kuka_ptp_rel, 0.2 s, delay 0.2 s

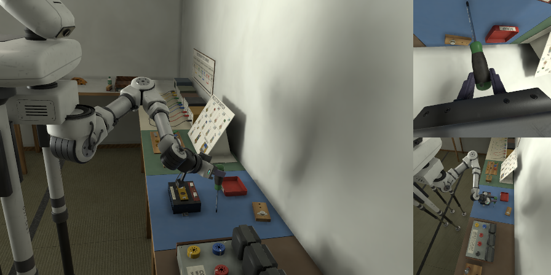R joints -63 107 103 142 147 94 62, 709 71 183, 76 44 -48, -51 86 -2, 33. Torso joints 661. Base. Camera 491 -907 709, 16 92 -37, 99 -14 7

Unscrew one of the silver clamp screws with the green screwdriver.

PTP_REL {A1 0.34, A2 -0.40, A3 0.98, A4 -0.18, A5 0.82, A6 0.03, A7 -0.38}
GRIP(29.6)
